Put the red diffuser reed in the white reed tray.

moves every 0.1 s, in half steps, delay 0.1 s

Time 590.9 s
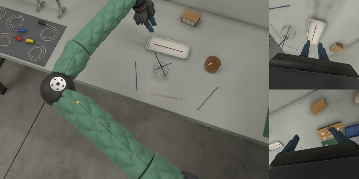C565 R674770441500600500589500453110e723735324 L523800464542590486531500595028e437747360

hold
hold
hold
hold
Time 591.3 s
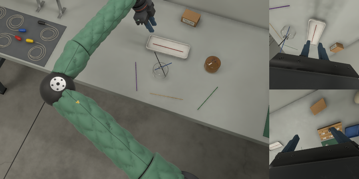C565 R674770441500600500589500453110e723735324 L523800464542590486531500595028e437747360

done
